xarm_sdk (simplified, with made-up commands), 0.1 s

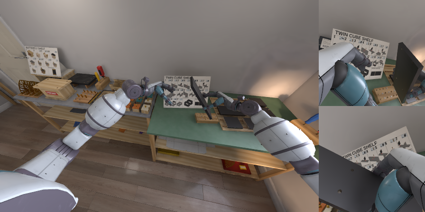R 725 -203 251, 3 87 -49, 100 -2 3, 105, tips 20 -6 153, 30 121 156, 5 119 155. L 657 29 325, -4 -85 -52, -100 2 5, 119, tips 21 13 152, 30 -128 154, 6 -129 155. Base. Camera 132 14 754, 70 12 -71, 17 -99 0
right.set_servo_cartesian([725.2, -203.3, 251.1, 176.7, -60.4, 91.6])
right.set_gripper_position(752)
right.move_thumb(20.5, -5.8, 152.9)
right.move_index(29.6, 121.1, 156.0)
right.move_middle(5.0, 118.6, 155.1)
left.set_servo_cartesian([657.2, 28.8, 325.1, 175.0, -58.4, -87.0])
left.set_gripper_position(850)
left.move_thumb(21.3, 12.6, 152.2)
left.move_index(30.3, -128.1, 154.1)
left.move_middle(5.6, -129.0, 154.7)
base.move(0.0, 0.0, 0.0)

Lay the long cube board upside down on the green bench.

right.set_servo_cartesian([695.2, -174.6, 245.1, 176.6, -70.5, 91.2])
right.set_gripper_position(645)
right.move_thumb(24.4, 42.2, 151.9)
right.move_index(28.5, 98.9, 159.1)
right.move_middle(6.1, 103.3, 154.2)
left.set_servo_cartesian([640.5, 28.6, 317.0, 174.4, -68.5, -87.5])
left.move_thumb(21.3, 12.7, 152.2)
left.move_index(30.3, -129.4, 154.3)
left.move_middle(5.6, -129.7, 154.6)
